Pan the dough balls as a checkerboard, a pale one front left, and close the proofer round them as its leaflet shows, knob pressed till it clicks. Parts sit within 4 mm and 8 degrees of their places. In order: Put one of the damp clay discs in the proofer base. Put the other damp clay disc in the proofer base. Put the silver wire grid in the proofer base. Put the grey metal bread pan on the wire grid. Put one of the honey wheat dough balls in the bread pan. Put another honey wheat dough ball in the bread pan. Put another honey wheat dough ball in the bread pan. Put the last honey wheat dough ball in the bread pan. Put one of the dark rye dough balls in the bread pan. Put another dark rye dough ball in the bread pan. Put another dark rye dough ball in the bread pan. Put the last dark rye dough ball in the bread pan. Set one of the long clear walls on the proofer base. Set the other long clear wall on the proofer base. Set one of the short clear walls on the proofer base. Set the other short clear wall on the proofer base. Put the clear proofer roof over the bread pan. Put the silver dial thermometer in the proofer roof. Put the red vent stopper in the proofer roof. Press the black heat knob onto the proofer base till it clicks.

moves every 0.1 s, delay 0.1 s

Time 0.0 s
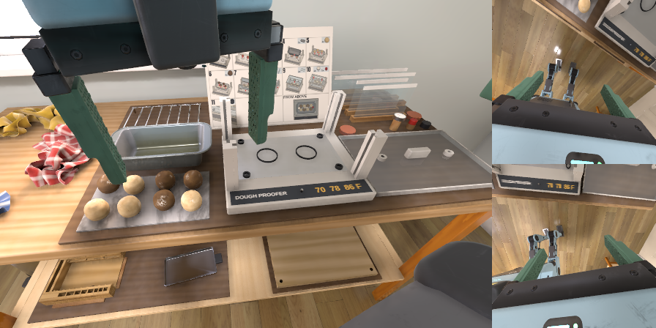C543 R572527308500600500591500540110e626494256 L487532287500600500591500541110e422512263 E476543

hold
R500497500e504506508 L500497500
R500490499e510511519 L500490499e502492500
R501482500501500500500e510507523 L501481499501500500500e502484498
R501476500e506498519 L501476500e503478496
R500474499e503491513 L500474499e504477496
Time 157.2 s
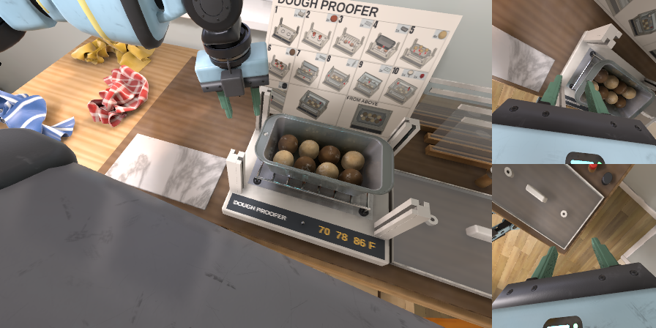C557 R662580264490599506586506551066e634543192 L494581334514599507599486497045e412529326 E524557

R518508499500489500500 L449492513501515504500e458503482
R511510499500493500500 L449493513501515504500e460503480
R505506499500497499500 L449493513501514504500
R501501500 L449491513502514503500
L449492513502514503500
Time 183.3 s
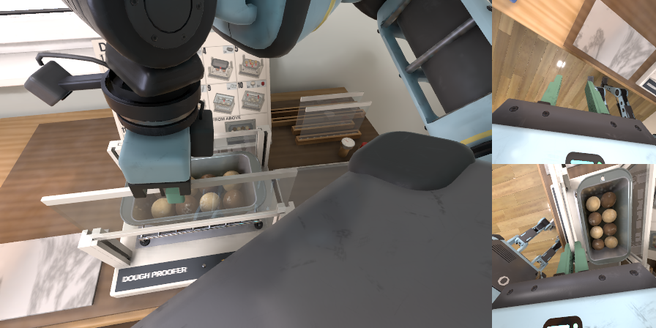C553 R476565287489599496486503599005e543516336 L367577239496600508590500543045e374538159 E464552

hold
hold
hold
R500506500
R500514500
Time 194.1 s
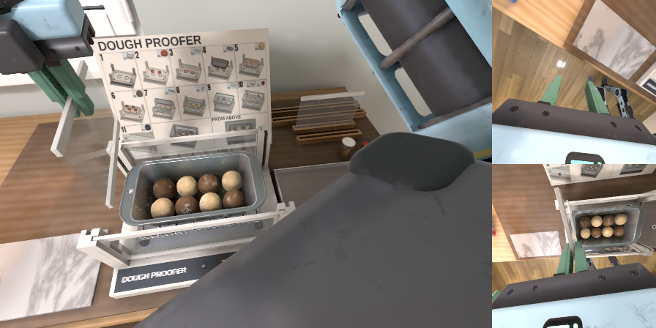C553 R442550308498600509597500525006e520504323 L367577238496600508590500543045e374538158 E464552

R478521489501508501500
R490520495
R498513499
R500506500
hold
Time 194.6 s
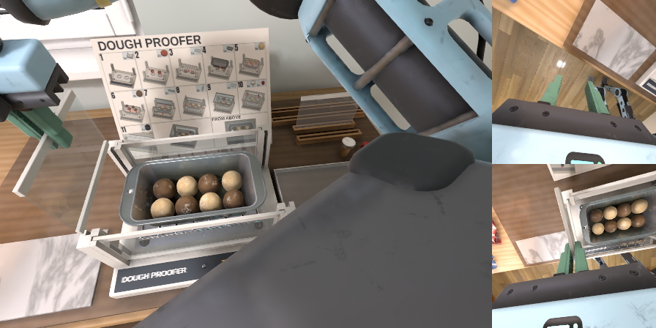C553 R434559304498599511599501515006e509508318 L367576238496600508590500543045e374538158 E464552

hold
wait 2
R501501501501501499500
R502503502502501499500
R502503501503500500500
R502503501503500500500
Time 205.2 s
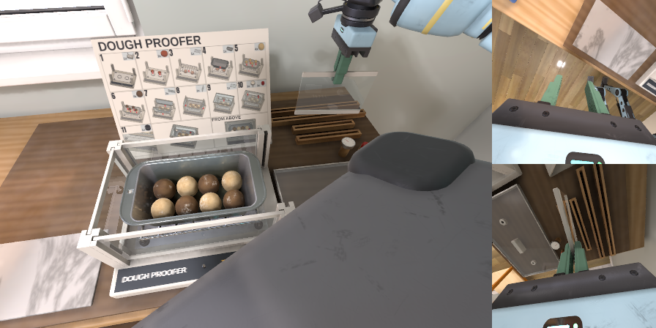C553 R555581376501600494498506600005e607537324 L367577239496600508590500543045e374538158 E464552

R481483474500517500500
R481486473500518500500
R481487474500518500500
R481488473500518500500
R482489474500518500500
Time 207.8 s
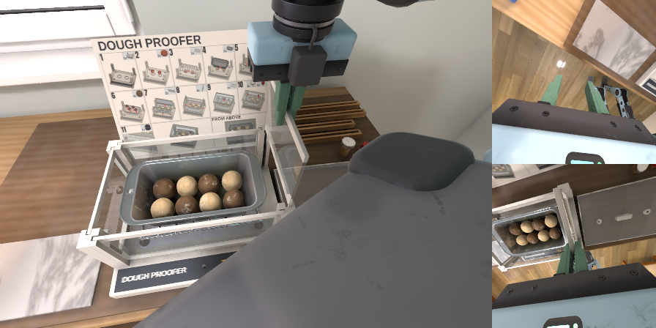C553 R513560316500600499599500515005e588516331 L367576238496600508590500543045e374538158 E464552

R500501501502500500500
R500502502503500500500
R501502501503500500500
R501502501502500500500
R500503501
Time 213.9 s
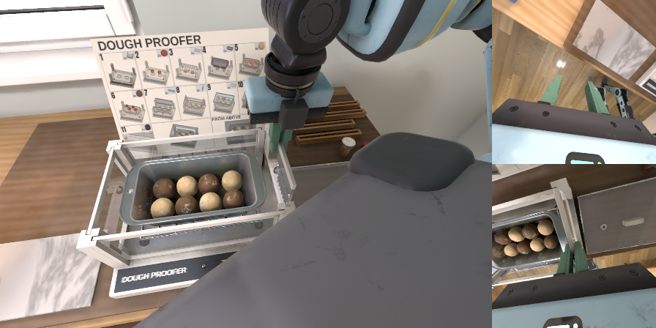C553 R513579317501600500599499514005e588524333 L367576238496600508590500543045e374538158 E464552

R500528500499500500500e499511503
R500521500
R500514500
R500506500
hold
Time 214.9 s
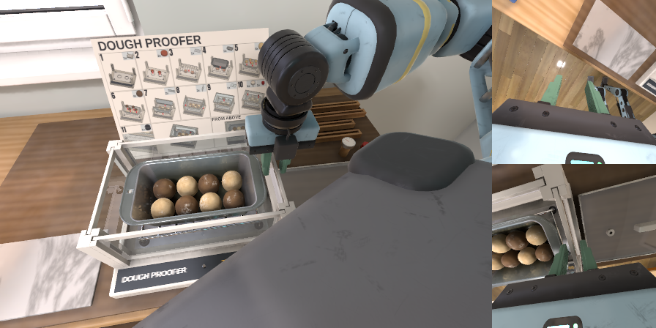C553 R513594317501600499599499514024e587530335 L367577238496600508590500543045e374538158 E464552

R500498500
R500490500
R501480501
R504474502501495501500
R508473504501489501500
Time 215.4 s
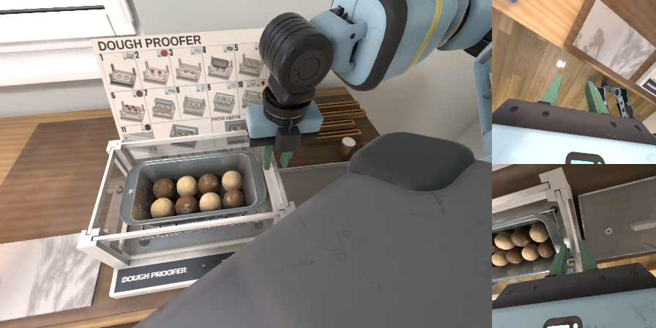C553 R513589317501600499599499514024e588528334 L367577238496600508590500543045e374538158 E464552

R512481505501485501500
R513491506501483501500
R513498507501482502500
R514501507502481502500
R514502506502481501500
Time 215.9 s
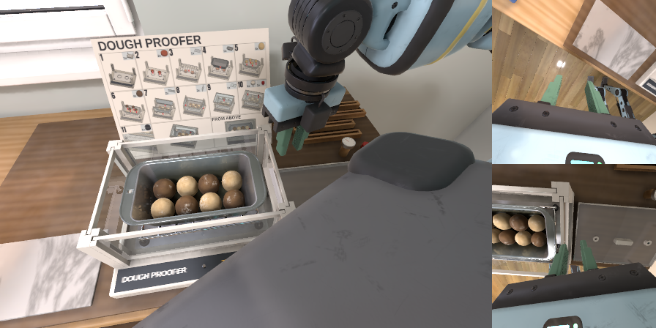C553 R519581320497600501591502541024e597529330 L367577238496600508590500543045e374538158 E464552

R514503506502482501500
R513503507501482502500
R513504507501482502500
R513504507502482502500
R514504506502482502500
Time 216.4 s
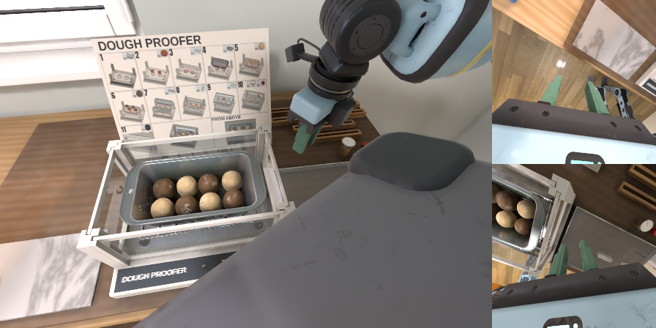C553 R527583324493600502568504573024e607535324 L367577238496600508590500543045e374538158 E464552

R514504506502482501500
R513504506502482501500
R513504507501481502500
R514505507501481502500
R514507506502482502500
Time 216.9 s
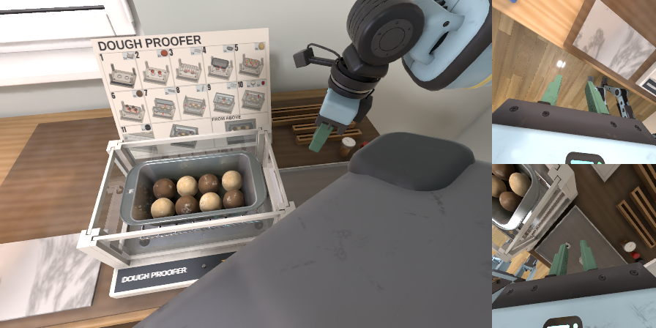C553 R535585327488599501538504592024e616540316 L367577238496600508590500543045e374538158 E464552

R513507506502482502500
R513508506502482501500
R514510507502482501500
R514513506501482502500e510509485
R514517506501482502500e509510485
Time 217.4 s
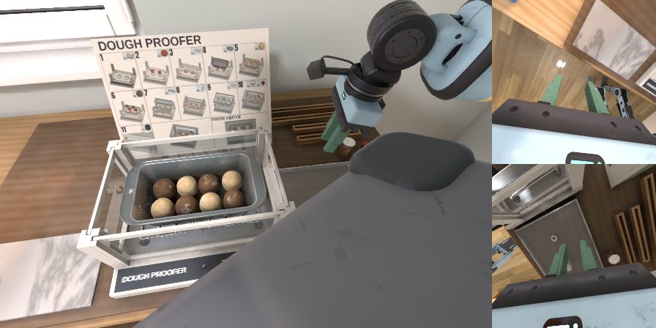C553 R543590331485599499504502600024e623543308 L367576238496600508590500543045e374538158 E464552

R512522506502483501500e508508487
R510526505502485501500e506506490
R507524503501491501500
R503519501500496500500
R501510500
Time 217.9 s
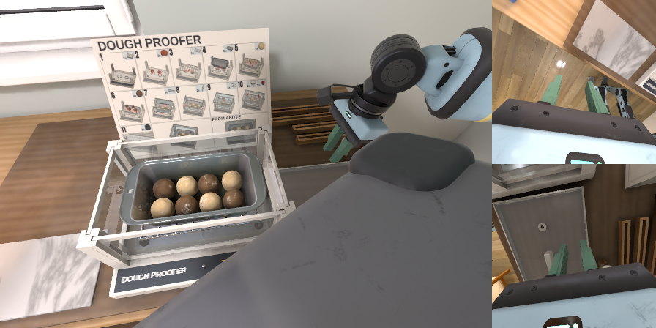C553 R548602333483598496479500598024e627547302 L367576238496600508590500543045e374538158 E464552

hold
hold
B499500499
B490501493
B477504482
B466506473
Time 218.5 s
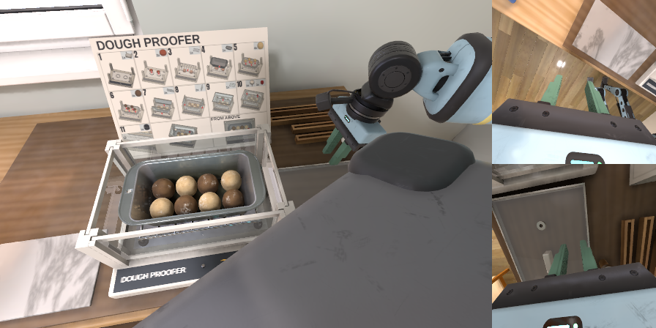C553 R548604332483599496478501598024e628547301 L367577238496600508590500543045e375538157 E464552

R502498496 B465506472
B475504481
B490502492
hold
hold
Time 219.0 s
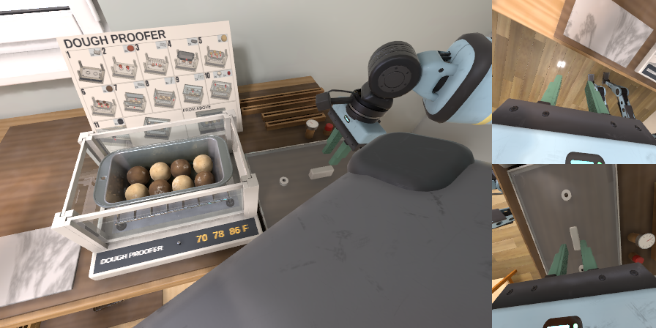C553 R548603333483598496478500598024e626548303 L367576238496600509590500543045e374538159 E464552

hold
hold
hold
hold
R500507500500500500516
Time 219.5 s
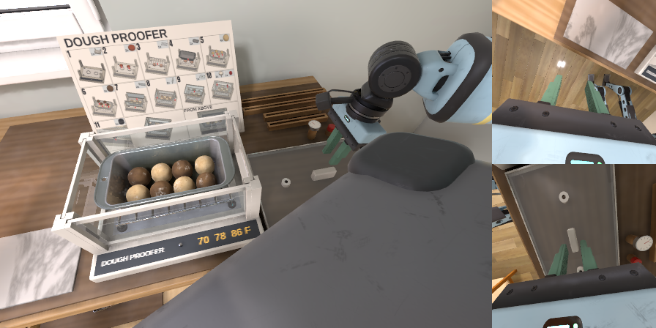C553 R548604333483598496478500598024e627547302 L367576238496600508590500543045e374538159 E464552

R500513499
R500514499
R500512500
R500507500
hold
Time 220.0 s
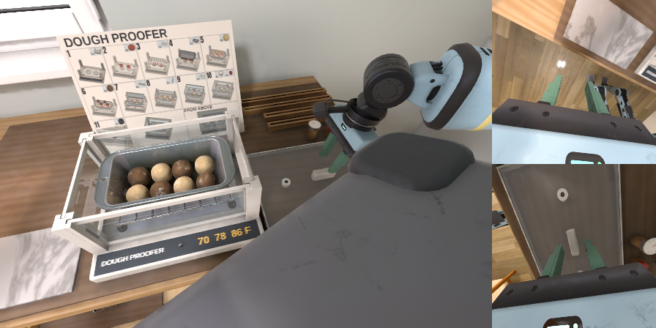C553 R548609332483599496478500598040e627547302 L367576238496600508590500543045e374538158 E464552

hold
hold
hold
R501504500
R501508499500501500500
R501513498
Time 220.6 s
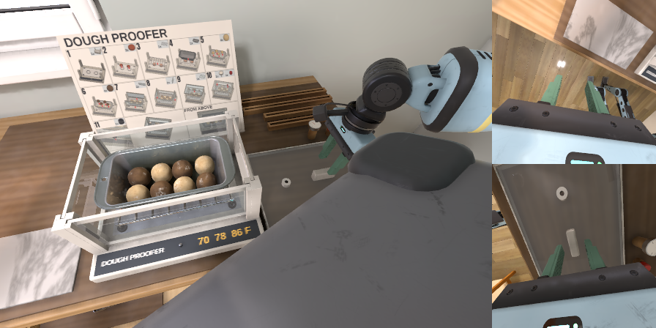C553 R548611332483598496478500598040e627547302 L367576238496600508590500543045e374538158 E464552

R501517498499501499500
R501517499
R500516500
R500512500
R500507500
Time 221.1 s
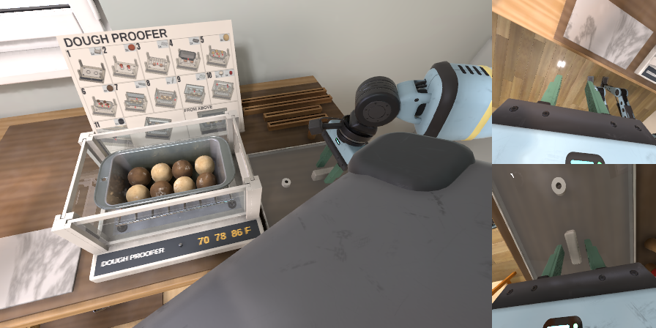C553 R549619332484599495480501598040e626547303 L367576238496600508590500543045e374538158 E464552

R500503500
hold
hold
R500500500500500500460
hold
hold
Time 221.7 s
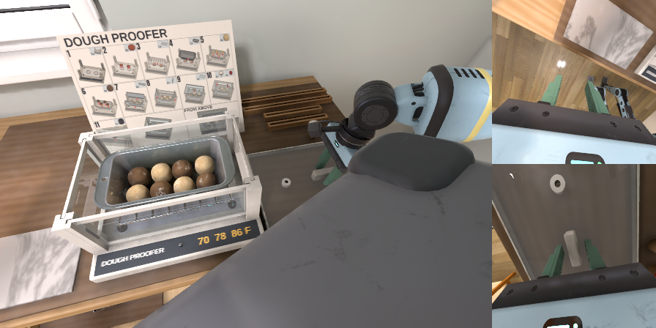C553 R549621332484599495480501598033e626547304 L367576238496600508590500543045e374538158 E464552

hold
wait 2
R500498500
R500490500
R500479500
R499464500
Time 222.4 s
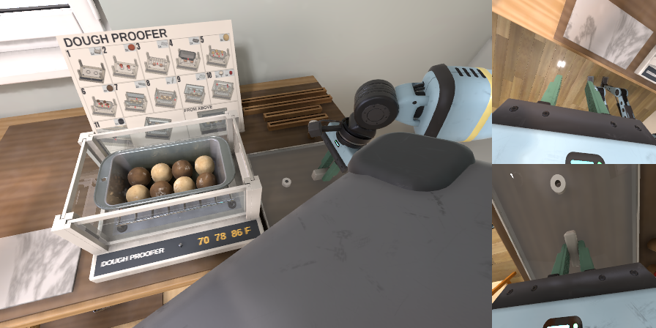C553 R549619332484599495480501598018e626547303 L367576238496600508590500543045e374538158 E464552

R500451500e504503493
R500446499e502503496
R500445499e500500501
R499445500
R498446500
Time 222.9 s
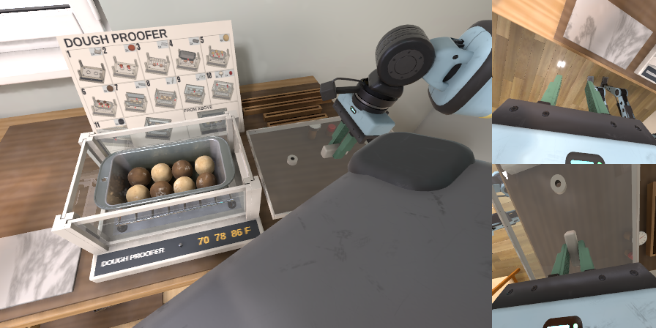C553 R549594332484599496480501598018e627547302 L367576238496600508590500543045e374538158 E464552

R492446499
R484449497
R471457496
R460467495500499500500
R452478494e466472532
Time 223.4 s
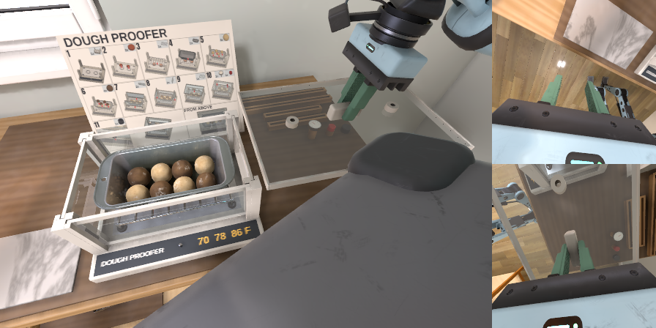C553 R542567331484599496480501598018e619539312 L367576238496600508590500543045e374538158 E464552

R449489492500499501500e463473529
R448497492e460477527
R448503492500499501500e456481525
R448506493e455483522
R447508493e452483519
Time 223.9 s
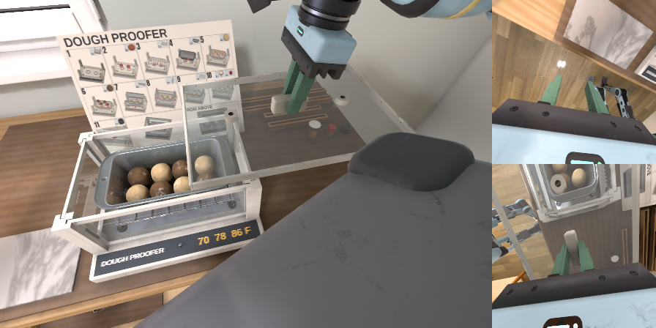C553 R514563327484599496479501598018e598526328 L367576238496600508590500543045e374538158 E464552

R447508492e450485516
R447508492500499501500e448491514
R447507493e448491510
R448507493
R448508493501499501500
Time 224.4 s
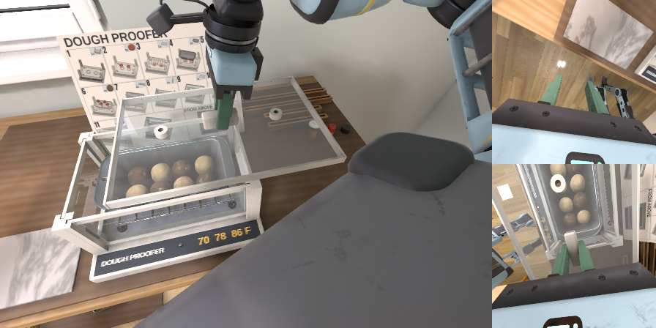C553 R485568323484599495478501597018e570519337 L367576238496600508590500543045e374538158 E464552

R448508493
R454512494
R463516496e465505498
R479517498e480506499
R494515500e494507501
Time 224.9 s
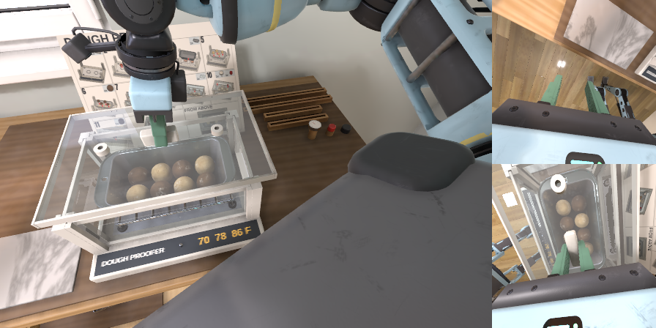C553 R459575319484599496477500597018e544520337 L367576238496600508590500543045e374538158 E464552

R500509501e500504501
Re500500500
hold
hold
hold
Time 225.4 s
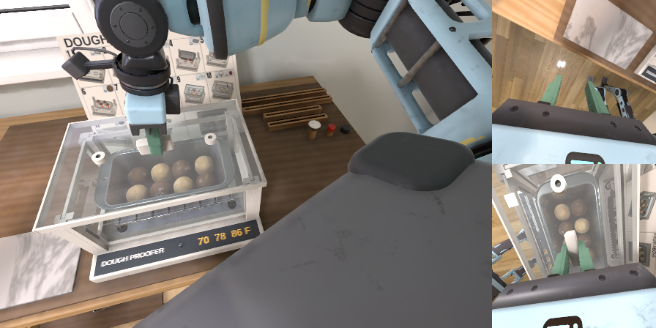C553 R457579319483599496477500597018e542521338 L367576238496600508590500543045e374538158 E464552

hold
R501500500
R501503501
R501506501499500499500
R501507501
R500507501
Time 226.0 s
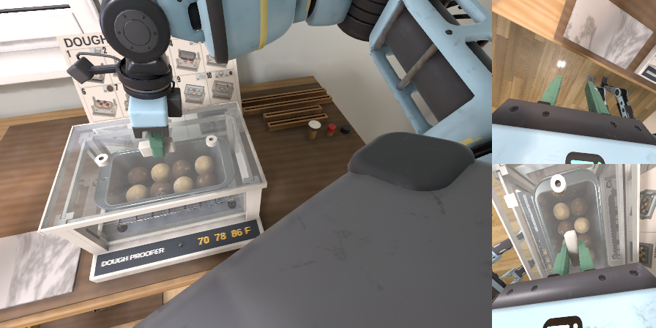C553 R458582319484599495477501597018e542523338 L367577238496600508590500543045e374538158 E464552

R500506500500501500500
R500505500
R500503500
R501501500
hold
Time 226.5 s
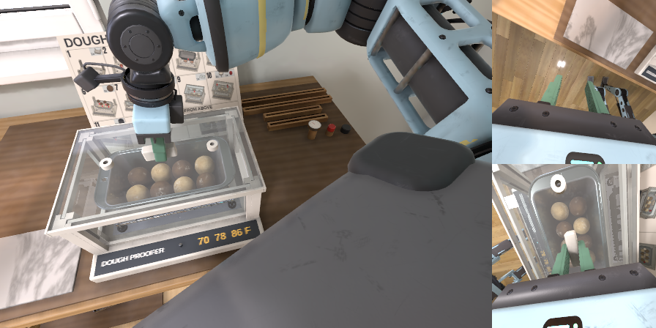C553 R458585320484599496478501597018e542524338 L367577238496600508590500543045e374538158 E464552

hold
R500499500
hold
hold
hold
R500500500500500500534
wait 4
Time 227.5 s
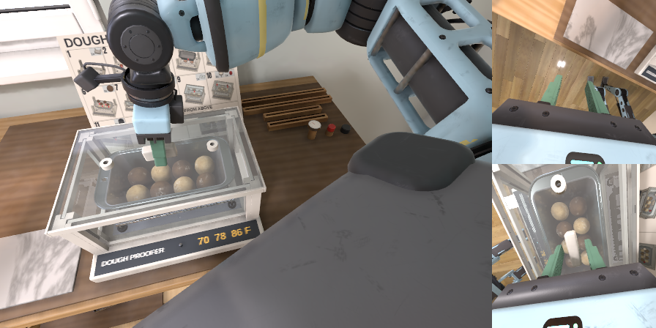C553 R458585320484599496478501597048e542525339 L367577238496600508590500543045e374538158 E464552

hold
hold
R500492500
R501483500
R511476506500502499500
R524474514499506498500
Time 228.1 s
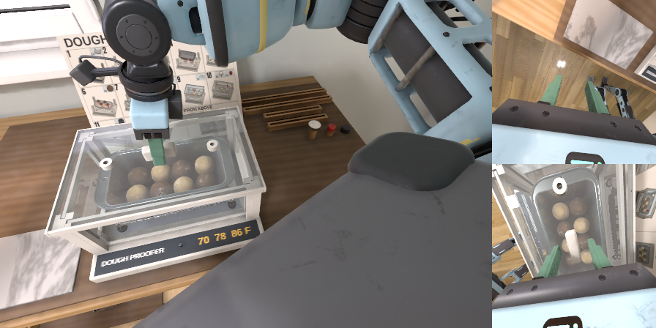C553 R458581320484599496478501597052e542523338 L367577238496600508590500543045e374538158 E464552

R536484521499509498500e535492501
R544498526500511498500e544500502
R548505528500511497500e546506501
R547506528500511497500e546505498
R547508527499512497500
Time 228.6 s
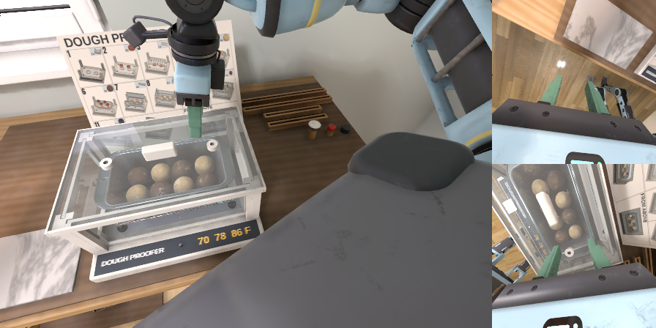C553 R478575332487599498494502600052e562521339 L367576238496600508590500543045e374538158 E464552

R547506528499512497500
R547507528500511497500
R547507528500511497500
R547507527500511497500e535507488
R548507528500512497500
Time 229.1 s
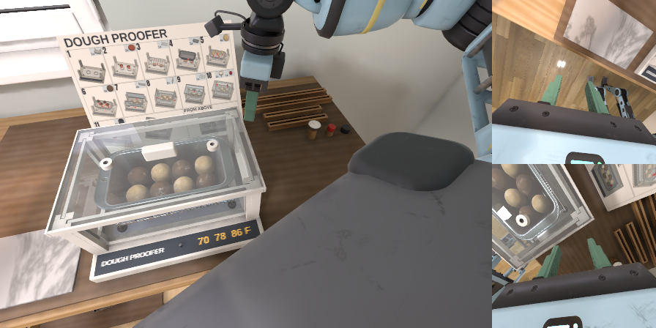C553 R504579347491600499516503599052e585527335 L367577238496600508590500543045e374538158 E464552

R546506527500512497500
R547507527500511497500
R546510527500511497500
R546515527500511497500
R541522525500510498500
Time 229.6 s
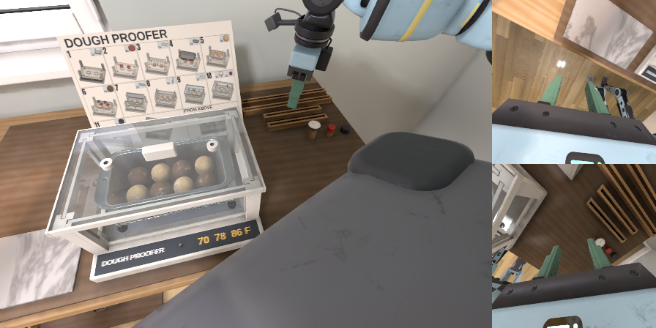C553 R530584362496600500538502592052e601534328 L367577239496600508590500543045e374538158 E464552

R537530522500509498500
R528537517500507498500
R518540511500505498500
R510533506e501504500
R504523502501501500500e500502500
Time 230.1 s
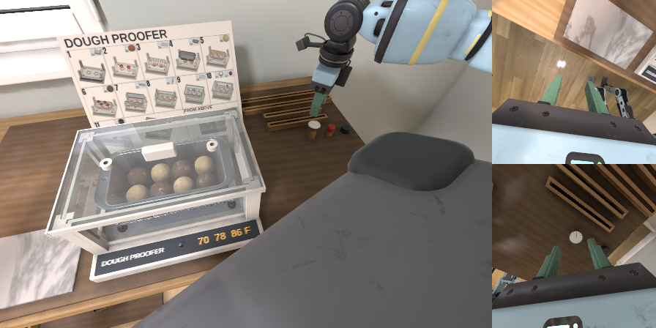C553 R548601372500600499552501586052e607540324 L367577239496600508590500543045e374538158 E464552

R500511500
R500504499
hold
hold
hold
R500504499
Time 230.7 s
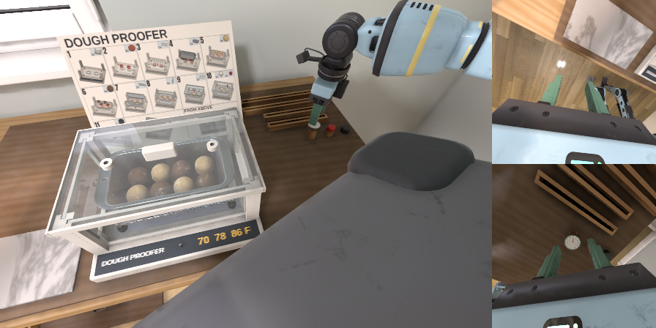C553 R549607373500600500552500585052e608540324 L367577239496600508590500543045e374538158 E464552

R500510498499500499500
R500515498
R500517499
R500514500
R500510500
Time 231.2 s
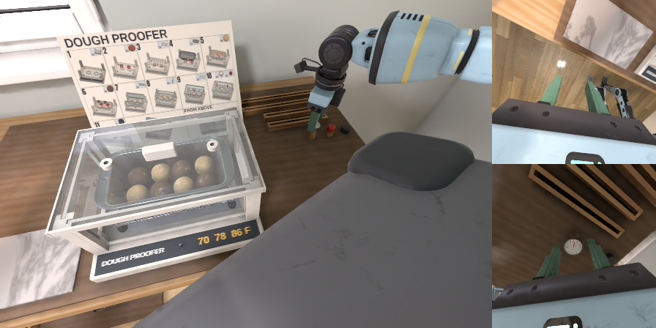C553 R549614372501600499552500585052e607541324 L367577239496600508590500543045e374538158 E464552

hold
R500501500500501500500
hold
hold
R500500500500500500481
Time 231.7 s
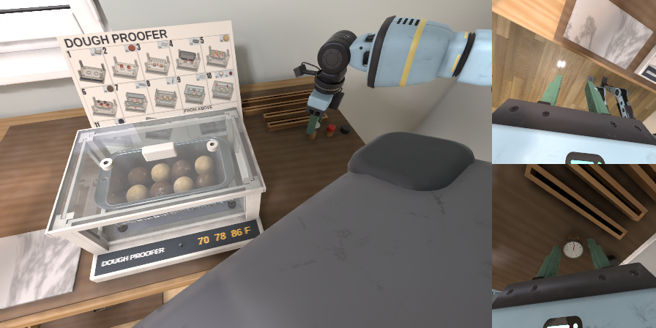C553 R549616372501600499553500585052e606542325 L367577239496600508590500543045e374538158 E464552

hold
hold
hold
R500495500500500500496
R500485500
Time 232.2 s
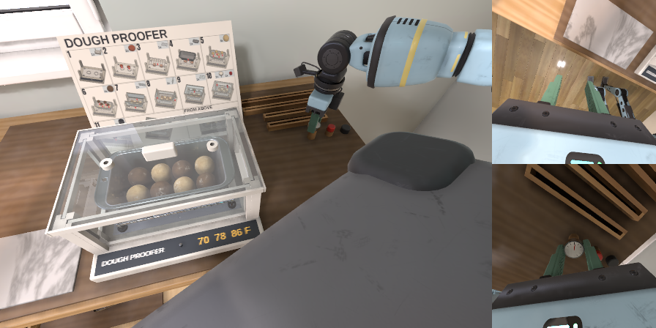C553 R549615372501600499553500585035e606542325 L367577239496600508590500543045e374538158 E464552

R499472499
R498458499
R494451497e501488500
R487450493e497486503
R478453488e490486506
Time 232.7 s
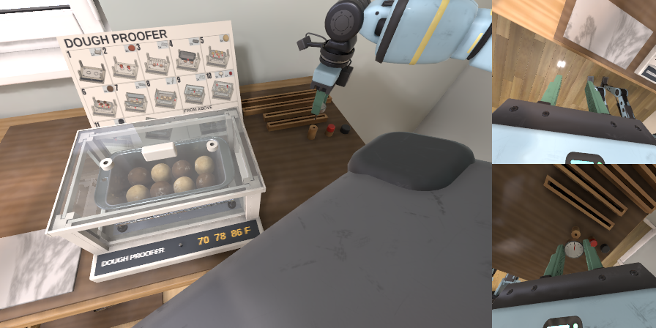C553 R548598371501600499553500585035e608539324 L367577239496600508590500543045e374538158 E464552

R470459484e485485509
R463467482
R458474479
R455481477
R453486476e469483513
